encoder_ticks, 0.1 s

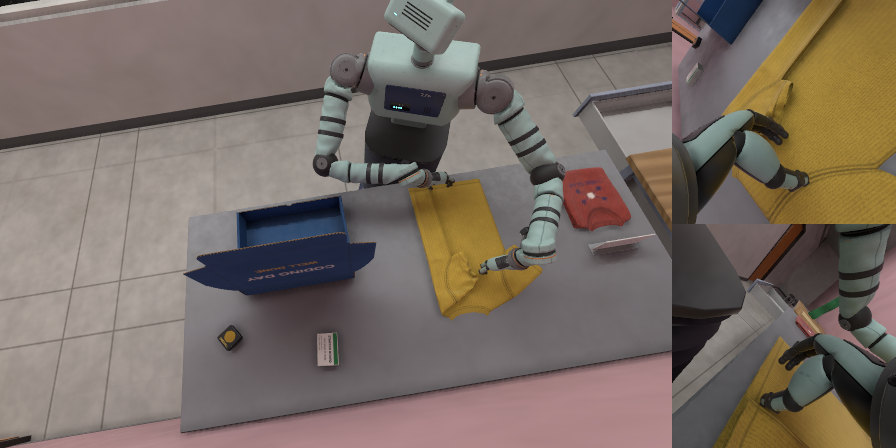R joints 64 18 -71 107 91 -56 -10, 258 162 831, -12 25 -96, -39 88 28, 46, tips 13 10 104, 18 69 106, 3 69 105. L joints 44 56 -17 79 110 -110 -18, 530 380 835, -12 29 -95, -35 88 32, 52, tips 13 -7 104, 18 -72 105, 3 -72 105. Torso joints 205. Base. Camera 928 5 1889, -37 -15 -92, -26 96 -6
2774,2249,1238,3266,3083,1414,1934,46,13,10,104,18,69,106,3,69,105,2545,2680,1854,2945,3303,796,1844,52,13,-7,104,18,-72,105,3,-72,105,205,0,0,2048

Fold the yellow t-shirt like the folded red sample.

2794,2230,1230,3261,3066,1402,1971,47,13,10,104,18,69,106,3,69,105,2526,2692,1878,2936,3322,805,1816,52,13,-7,104,18,-72,105,4,-72,105,205,0,0,2048
